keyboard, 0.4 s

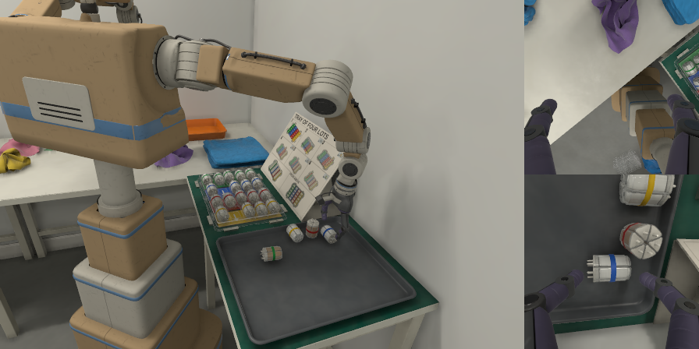R 244 576 797, -7 98 16, -35 -17 92, 66, tips 0 -41 146, 0 41 146. L -488 261 1283, 0 100 0, 94 0 -34, 126, tips 0 75 146, 0 -74 147. Base. Camera 634, 2 45 89, 100 -5 0

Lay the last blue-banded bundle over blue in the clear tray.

R> f18 w1
